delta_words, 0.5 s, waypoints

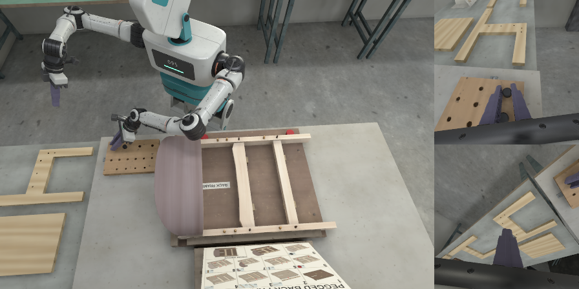R -720 856 676, -37 87 -34, 67 0 -74, 0. L -524 1068 573, -67 71 -22, -31 0 95, 21. Base. Camera 1911, 0 88 48, 100 0 0

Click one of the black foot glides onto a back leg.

R open 1 L right 1 up 31 near 2 tipaway 0 close 21 B500500500
